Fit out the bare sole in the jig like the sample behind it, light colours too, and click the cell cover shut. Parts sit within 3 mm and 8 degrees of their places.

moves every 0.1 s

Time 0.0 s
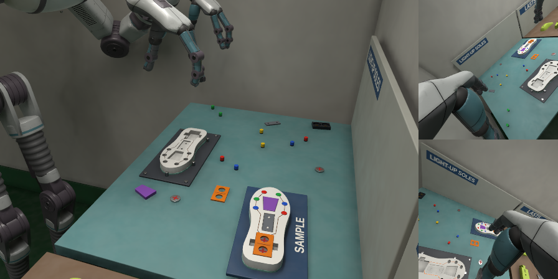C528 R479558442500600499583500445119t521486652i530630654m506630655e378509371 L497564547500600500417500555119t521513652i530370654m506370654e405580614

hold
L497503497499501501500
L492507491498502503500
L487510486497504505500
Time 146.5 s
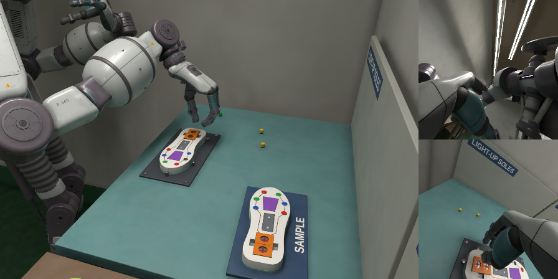C528 R495608487501600497587498452017t521539653i534577655m509576655e404581411 L389541542422499437448557563119t521513652i530370654m506370654e316603599

R515499551501485500500
R515501551501485500500e524503527
R515503551501485499500e523502526
R515506550501485499500e521502526
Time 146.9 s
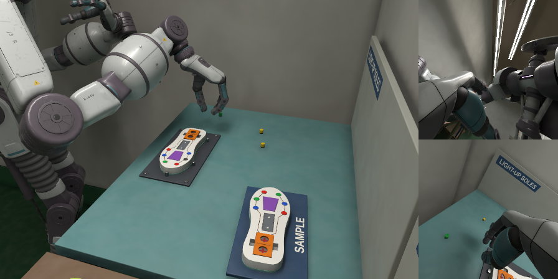C528 R501608508501600497596498471017t521539653i534577655m509576655e415583422 L389541542422499437448557563119t521513652i530370654m506370654e316603599

R514510548501485500500e517502526
R513513542501487500500e513501522
R510516534501489500500
R507516525501492499500
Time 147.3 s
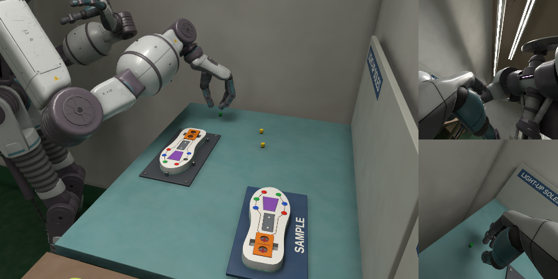C528 R507613526501600498599499490017t521539653i534577655m509576655e421583433 L389541542422499437448557563119t521513652i530370654m506370654e316603599

R505513517501494499500
R503508510
R502504504501498500500
hold
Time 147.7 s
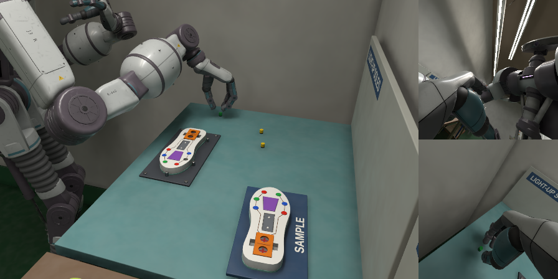C528 R508617531501600498600498496017t521539653i534577655m509576655e422584435 L389541542422499437448557563119t521513652i530370654m506370654e316603599

R500500499
hold
hold
R501502502
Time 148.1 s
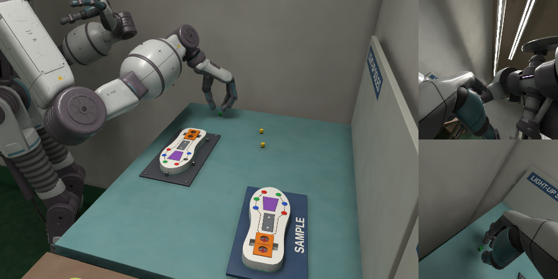C528 R508617531502600499600498496017t521539653i534577655m509576655e422584435 L389541542422499437447557563119t521513652i530370654m506370654e316603599

R502505504
R503508506
R503510505
R501511503
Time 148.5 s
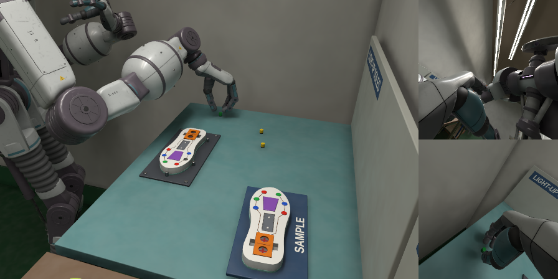C528 R509620533501600498600498496017t521539653i534577655m509576655e422585437 L389541542422499437448557563119t521513652i530370654m506370654e316603599

R500510501t500502500i500497500m500498500
R499508500i500498500m500499500
R500505500t500505499i500496499m499497499
R500503500t500502500i500498500m500498500
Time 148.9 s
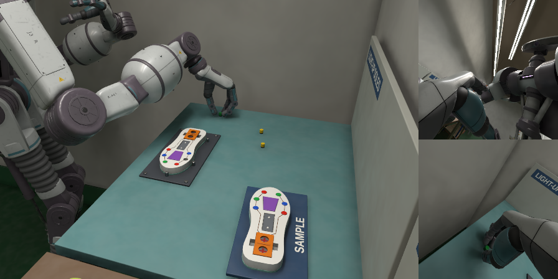C528 R509623533501600499600499496013t521542653i534574655m509575654e421585437 L389541542422499437448557563119t521513652i530370654m506370654e316603599

Rt500503499i500497499m500498499
Rt500499500i500499500m500500501
Rt500503500i500496500m500497500
Ri500496500m500496500
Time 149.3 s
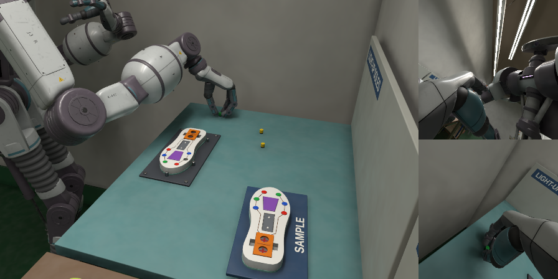C528 R509623533502600499600498496007t521544653i534571655m509572654e421585437 L389541542422499437448557563119t521513652i530370654m506370654e316603599

Rt500503500i500495500m500495500
Rt500504500i500495500m500495500
Rt500499500i500497500m500495500
Rt500502499i499499499m500500499
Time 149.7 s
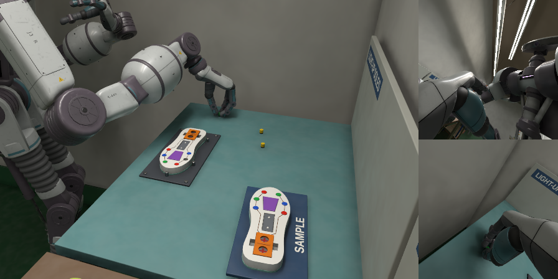C528 R509623533502600499600498496002t521544653i534566655m509568655e421585437 L389541542422499437448557563119t521513652i530370654m506370654e316603599

Rt500505499i499499499m500500499
Rt500506498
Rt501506499i500498500m500498500
Ri500497499m499497499
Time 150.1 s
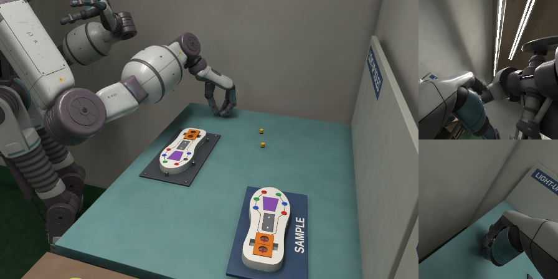C528 R509623533502600499600498496001t521547653i534568655m509569655e421585437 L389541542422499437447557563119t521513652i530370654m506370654e316603599

Rt501504499
hold
R500499500
R500493500500499500500
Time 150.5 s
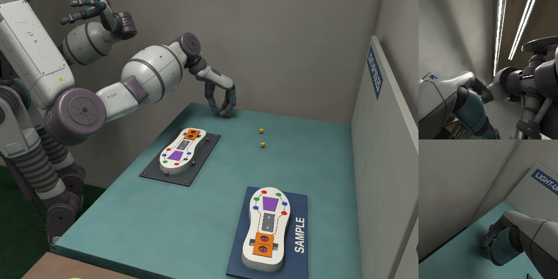C528 R509623533501600499600498496000t521547653i534567655m508568654e421585437 L389541542422499437447557563119t521513652i530370654m506370654e316603599

R500485499500498500500e507494495
R499475495500495500500
R496470489500491500500
R494471478500488500500
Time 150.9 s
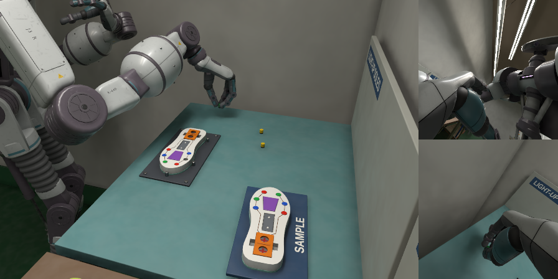C528 R508613530502600499600498506000t522547653i534567655m508568654e423582432 L389541542422499437447557563119t521513652i530370654m506370654e316603599

R490477467500487500500
R488486456500485501500
R486494449500483501500e482470434
R485499445501483501500e478464431
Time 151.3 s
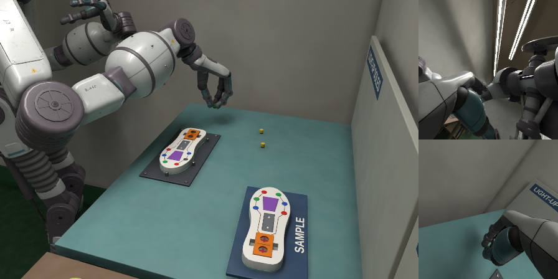C528 R503608512502600498596498527000t522547653i534567655m508568654e419573411 L389541542422499437447557563119t521513652i530370654m506370654e316603599

R484501445501483501500e475459433
R484501445500483501500
R485499445500482500500
R484501445501482501500
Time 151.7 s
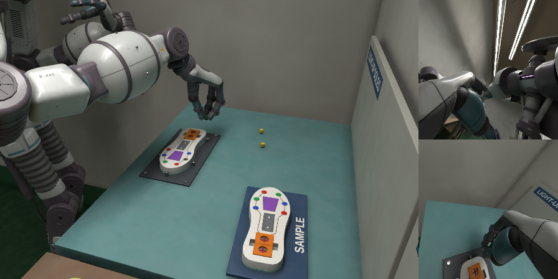C528 R496608490503600499586498550000t522547653i534567655m508568654e408555385 L389541542423499437447557563119t521513652i530370654m506370654e316603599

R485500445501483501500
R485501445501483501500
R485503445500483501500
R485505446500483501500
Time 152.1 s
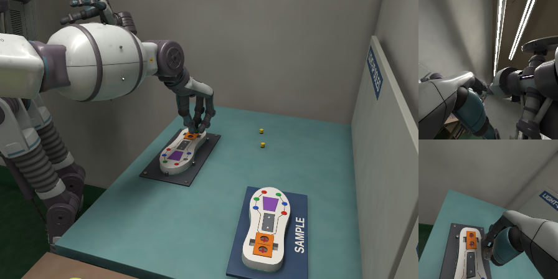C528 R490608468502600499572499570000t522547653i534567655m508568654e399531367 L389541542422499437447557563119t521513652i530370654m506370654e316603599

R486508448500484501500
R489511455501486501500
R492513463501489501500
R494514474500492501500
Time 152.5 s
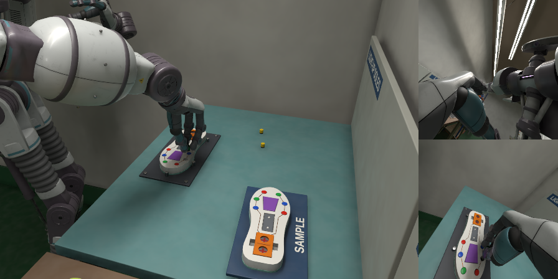C528 R485612451501600501557499582000t522547653i534567655m508568654e393514360 L389541542422499437447557563119t521513652i530370654m506370654e316603599

R496511483500494501500
R498506492
R499502497500499500500
hold
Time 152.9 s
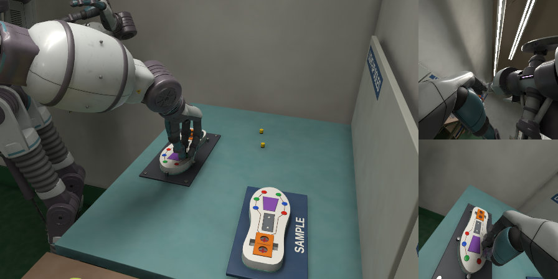C528 R484615448501600501554499584000t522547653i534567655m508568654e393512360 L389541542422499437448557563119t521513652i530370654m506370654e316603599

hold
R501501500
R501502501
R500503500
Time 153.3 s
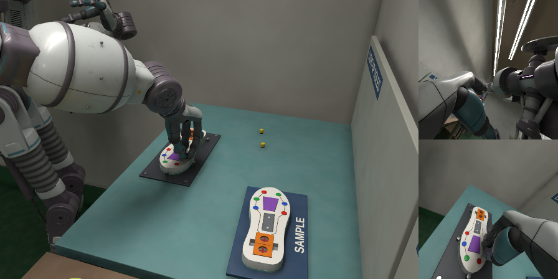C528 R484615448501600501554499584000t522547653i534567655m508568654e393513360 L389541542422499437448557563119t521513652i530370654m506370654e316603599

R500503500
hold
R500502500
hold
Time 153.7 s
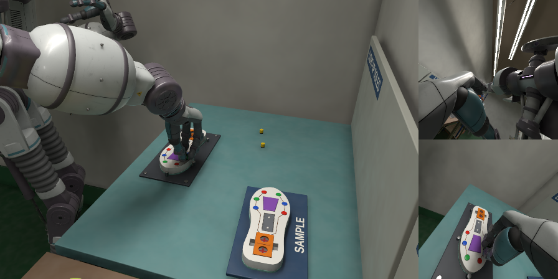C528 R484616448501600501554499584000t522547653i534567655m508568654e393513360 L389541542422499437448557563119t521513652i530370654m506370654e316603599

hold
hold
Rt500503499i499499499m500499499
Rt500499500i499503500m501503500
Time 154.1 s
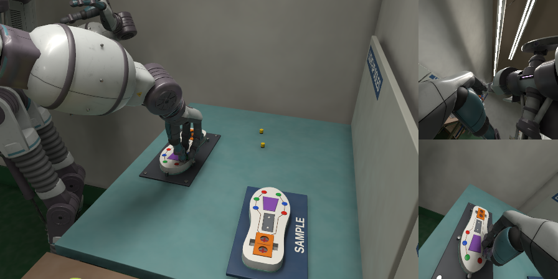C528 R484616448501600501554499584000t521547653i534567654m508568654e393513360 L389541542422499437448557563119t521513652i530370654m506370654e316603599

Rt500494500i500507500m501507500
Rt500493500i500508500m500508500
Rt500494500i500507500m500507500
Ri500503500m500503500
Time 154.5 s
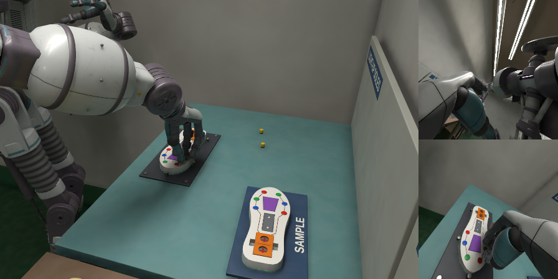C528 R484616448501600501554499584016t521540653i534576654m509577654e393513360 L389541542422499437448557563119t521513652i530370654m506370654e316603599

hold
hold
R500496501
R500489501
R501483506499502500500t500502500i500497500m500497500
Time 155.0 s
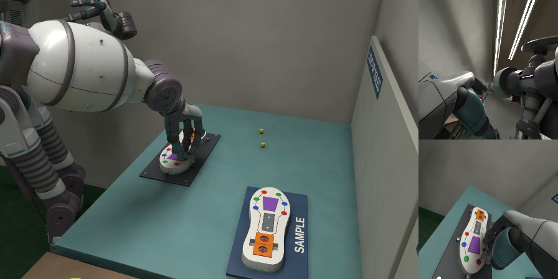C528 R484613448501600500554499584016t521540653i534576654m509577654e393512360 L389541542422499437448557563119t521513652i530370654m506370654e316603599

R501481515499504500500t500504500i500496500m500496500
R502484529500506500500i500496500
R504490540500508501500t500504500i500495500m500496500
R505498548500510501500t500503500i500495500m500496500
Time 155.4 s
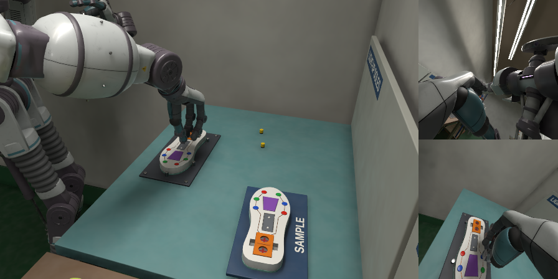C528 R485608461500600500562500578007t522544653i534571655m509572654e395516361 L389541542422499437448557563119t521513652i530370654m506370654e316603599

R506504552499510500500t500503500i500495500m500496500
R505509548499510500500t500503500i500495500m500496500
R504513541500508500500t500503500i500496500m500496500
R503514530500506499500t500503500m500496500
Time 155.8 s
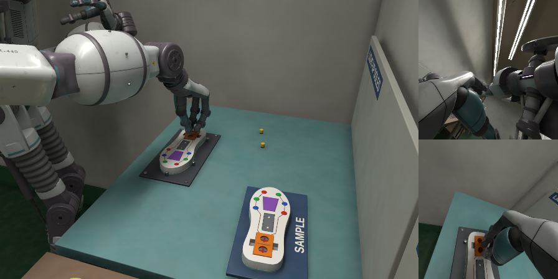C528 R488612479499600499572501570000t522548653i534565655m509567654e401536370 L389541542422499437448557563119t521513652i530370654m506370654e316603599

R502512521500504499500t500503500m500497500
R501509512500503500500t500503500
R500507505t500502500i499498500
R500505501t500509497i499495498m499496498
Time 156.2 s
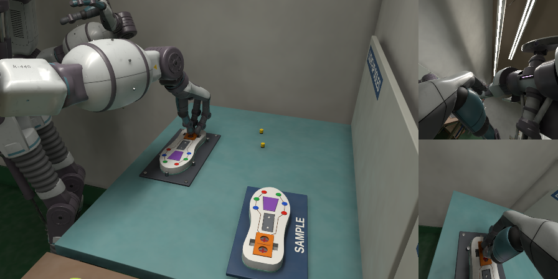C528 R488616484500600499574501567000t522550653i534564655m509565654e402544375 L389541542422499437448557563119t521513652i530370654m506370654e316603599

Rt501517494i498491496m499492496
Rt502522491i497489495m499489495
hold
hold
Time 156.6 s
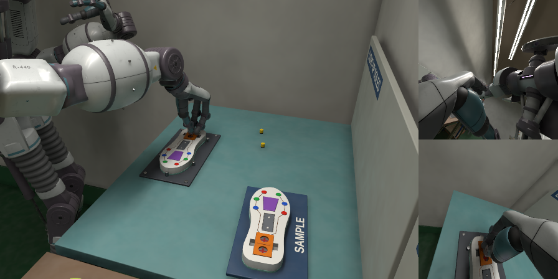C528 R488616484500600499574501567000t522553652i533563654m509562653e402545375 L389541542422499437447557563119t521513652i530370654m506370654e316603599

R500502500
R500505500
R500508500
R500510499
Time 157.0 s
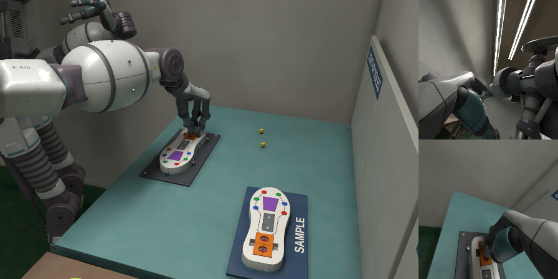C528 R488616484500600499574500567000t521553652i533562654m510562653e402545375 L389541542422499437448557563119t521513652i530370654m506370654e316603599

R500513499
R499515499499500500500
R499516499
R499517499
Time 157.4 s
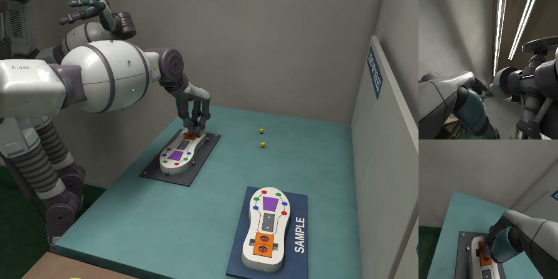C528 R488616484500600499574500567000t521553652i533562654m510562653e402545376 L388542542422499437447557563119t521513652i530370654m506370654e316603599

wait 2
R499518499
R499520499
R499521499
hold
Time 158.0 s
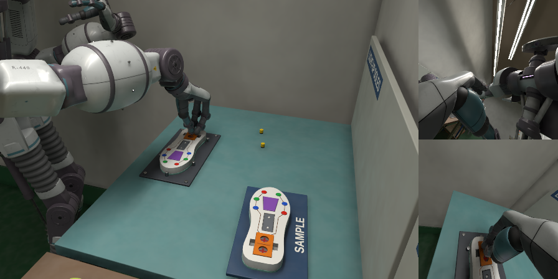C528 R488616484500600500574500567000t521553652i533562654m510562653e402545376 L388542542422499437448557563119t521513652i530370654m506370654e316603599

hold
R499522499
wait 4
R500515499
R500509500500500500500
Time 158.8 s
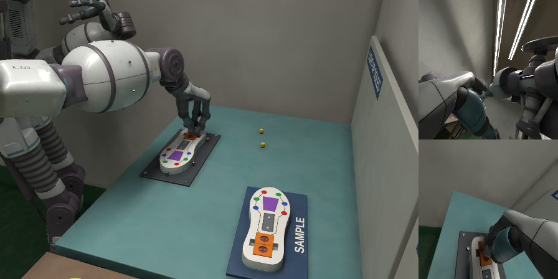C528 R488616484499600499574501567000t521553652i533562654m510562653e402545376 L388542542422499437447557563119t521513652i530370654m506370654e316603599

R500507500
hold
hold
hold
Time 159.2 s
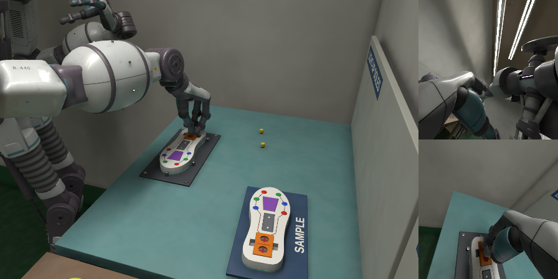C528 R488616484500600500574500567000t521553652i533562654m509562653e402545375 L389541542422499437448557563119t521513652i530370654m506370654e316603599

hold
hold
R500507500
R500505499
R501503499i498489496
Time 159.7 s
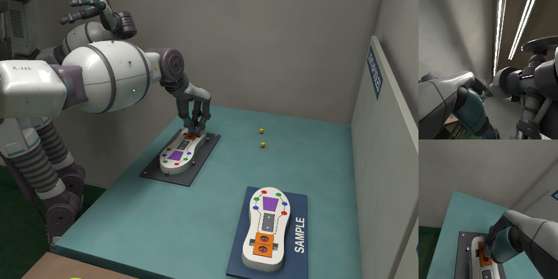C528 R488616484500600500574500567000t521553652i533562654m509562653e402545376 L389541542422499437448557563119t521513652i530370654m506370654e316603599

R501503500
R501503501i497489496
R499503502
hold
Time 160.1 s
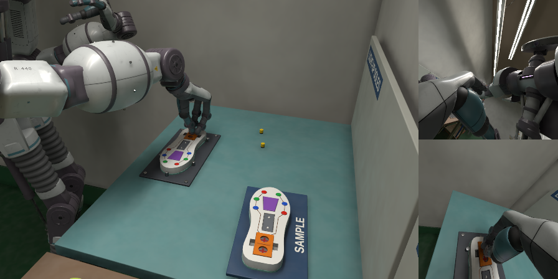C528 R489616484500600499574500567000t521552652i534561654m509561653e402545376 L389541542422499437448557563119t521513652i530370654m506370654e316603599

R498503502
R497503501
R496503500
hold
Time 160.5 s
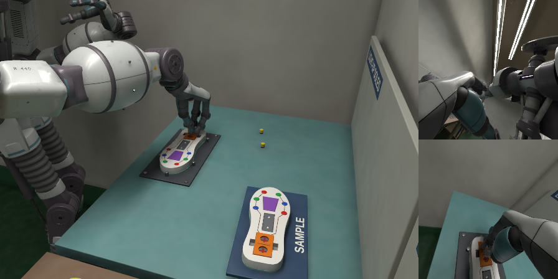C528 R488616484500600499574500567000t521552652i533561654m509561653e402545376 L389541542422499437448557563119t521513652i530370654m506370654e316603599

R498503498t502517493i498492496m498494496
Ri498493496
R500503497t503520492i498492496m499492496
Ri497489496
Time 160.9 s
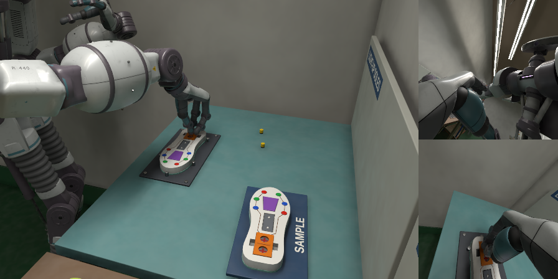C528 R488616484500600500574500567000t521553652i534562654m508562653e402545375 L389541542422499437448557563119t521513652i530370654m506370654e316603599

R501503498
R502503499i497491496
R502503500t502518493i497493496m498493496
Rt502517493
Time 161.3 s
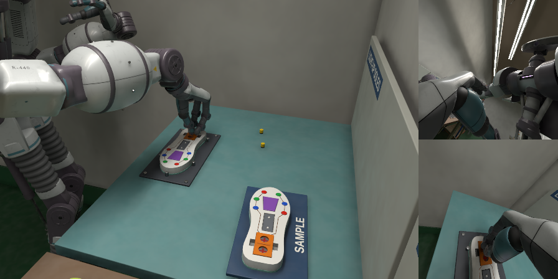C528 R488616484500600500574500567000t522553652i534562654m509561653e402545375 L389541542422499437448557563119t521513652i530370654m506370654e316603599

R500503501t502520492i497491496m499492496
Ri497489496
hold
hold
